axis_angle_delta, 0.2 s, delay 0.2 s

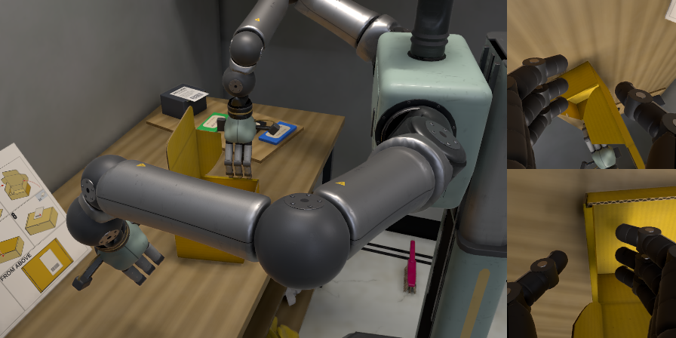R 441 -115 115, 0 0 -100, -3 100 0, 45, tips 0 -32 145, 23 31 146, 0 31 146, -23 31 147. L 558 305 171, 11 -57 -82, 85 -37 38, 45, tips 0 32 145, 23 -30 147, 0 -30 147, -23 -30 147. Base. Camera 199 949 799, 16 -83 -54, -98 -18 -2

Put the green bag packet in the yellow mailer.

right position: -4.4 -5.4 1.3; rotation: -0.20 -0.07 0.98 2.6; gripper: 7.4; thumb: 0.0 -1.5 0.0; index: 0.0 1.6 0.0; middle: 0.0 1.6 0.0; ring: 0.0 1.6 0.0
left position: -0.1 0.0 0.1; thumb: 0.0 0.0 0.0; index: 0.0 0.1 0.0; middle: 0.0 0.0 0.0; ring: 0.0 0.0 0.0
base: 0.0 0.0 0.0
